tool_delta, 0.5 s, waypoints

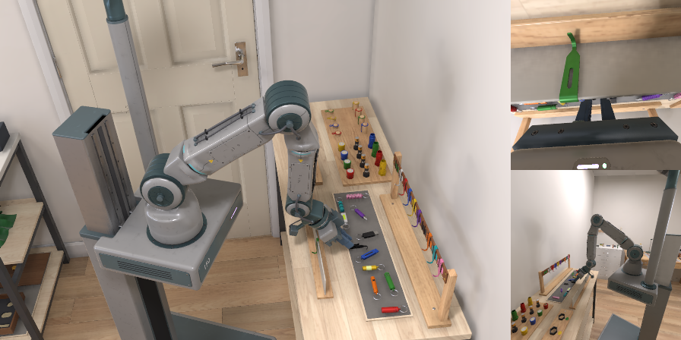R 183 1180 1128, 62 78 5, -7 0 100, 15. Base. Camera 1218, -5 62 78, 100 7 0

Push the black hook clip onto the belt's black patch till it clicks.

R506500515500500501500 B500500500
